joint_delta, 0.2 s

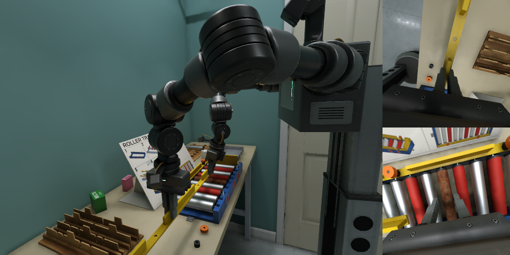R joints 91 -13 -118 94 -68 -15 28, 454 39 87, 25 -4 -97, -18 -98 0, 37. L joints 98 50 -121 96 -65 3 34, 509 414 129, 0 0 -100, 98 -18 0, 7. Torso joints 852. Base. Camera 327 861 452, 24 -95 -18, -97 -23 -5

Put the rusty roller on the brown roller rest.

R500500500501500500501500 L501500501501500501501493 B500500500
